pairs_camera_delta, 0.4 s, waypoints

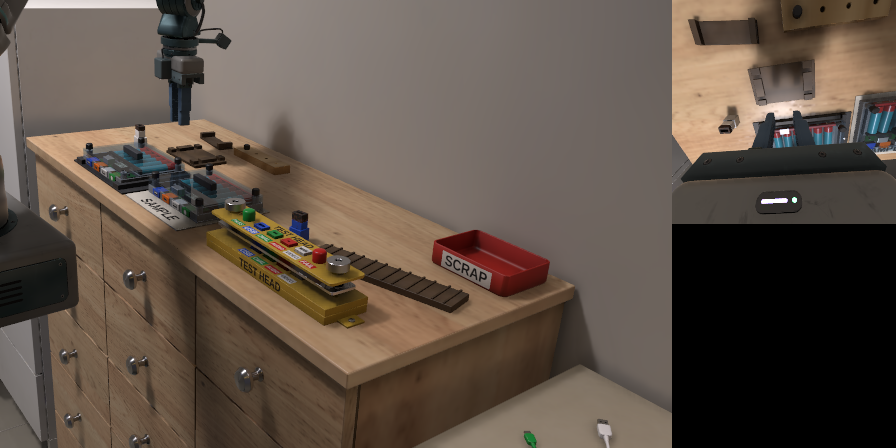R -302 -207 1438, -7 93 36, 59 33 -73, 26. Base. Camera 1336, 7 -93 -36

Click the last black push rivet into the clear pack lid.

position x=+115 y=+13 z=+60 rotation rx=+0.0 ry=+1.7 rz=+0.3
